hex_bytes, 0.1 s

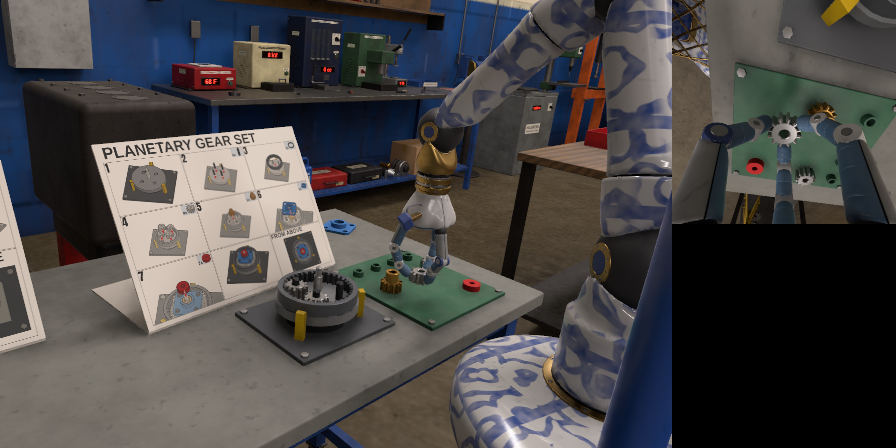R 181 385 880, 0 100 0, -43 0 90, 32, tips 0 -23 146, 21 13 146, -21 12 146. Base. Camera 444, 2 33 94, 100 -7 0

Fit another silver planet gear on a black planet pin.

91583C7AA8017FA791E09800800800800800800800800800800800800
